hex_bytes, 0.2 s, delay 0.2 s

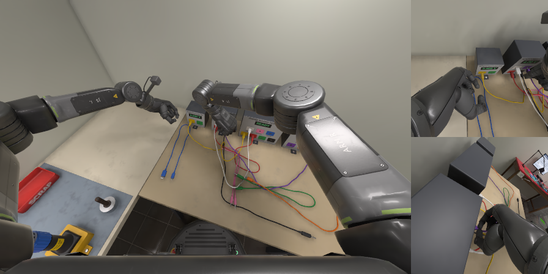R 93 521 436, -2 100 7, 90 5 -44, 0, tips 17 38 106, 20 52 108, 7 45 63, -10 43 56, -22 42 51. L -126 472 459, 57 74 -35, -13 -34 -93, 9, tips 18 -30 107, 18 -64 108, 7 -44 75, -10 -40 66, -21 -39 59. Base. Head 0 50. Camera 1384, 0 79 61, 100 0 0

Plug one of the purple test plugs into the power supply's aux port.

8418017E880780D7F9FFF800800800800800800800800800800800800800800800800800800800800800E7E800800800800800800800800800800800800800800800800800800800800
